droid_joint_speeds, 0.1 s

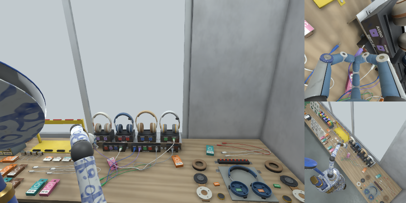R joints -33 36 1 68 -29 53 112, 659 281 106, 56 -8 -83, 32 -90 30, 2, tips 0 -10 133, 6 3 130, -7 7 133. Torso joints 326. Base. Camera -312 -239 784, 94 8 -33, 7 -100 -4

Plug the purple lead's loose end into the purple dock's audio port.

[0.07, 0.29, 0.04, -0.48, 0.06, 0.15, -0.20, 1.00, 0.000, 0.000, 0.000, 0.000, 0.000, 0.000, 0.000, 0.000, 0.000, 0.000, 0.000, 0.000, 0.00]
